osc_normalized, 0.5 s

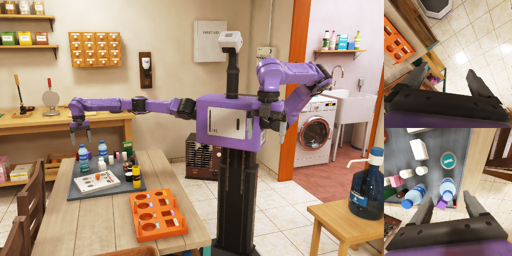R 326 -786 993, 0 0 -100, 87 -50 0, 73. L 519 273 1231, 0 0 -100, 0 100 0, 94. Base. Camera 1445 456 1534, -86 -42 -29, -44 90 0

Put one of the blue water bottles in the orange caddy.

[-0.006, -0.002, -0.309, 0.000, 0.000, 0.000, -0.55, 0.000, 0.000, 0.000, 0.000, 0.000, 0.000, -1.00, 0.000, 0.000, 0.000]
